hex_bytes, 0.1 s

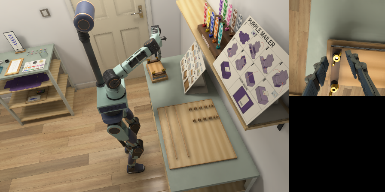R -33 1284 1659, 0 100 0, 55 0 -83, 47. Base. Camera 1399, -9 73 67, 99 12 0

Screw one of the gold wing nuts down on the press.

8068047FD7FE7F9525A98800800800
